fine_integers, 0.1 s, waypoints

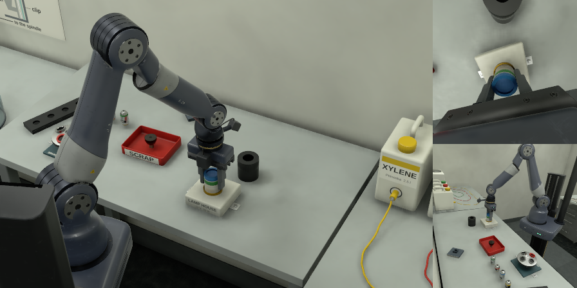R 322 -282 914, 0 -1 -100, -38 -93 0, 42. Base. Camera -1058 -537 2150, 77 13 -62, 15 -99 -3
32171,-28224,91412,30778,-6037,95,4250,0,0,0

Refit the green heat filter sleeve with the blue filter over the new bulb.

32216,-28255,91377,30778,-6039,95,5949,-17,-1,1
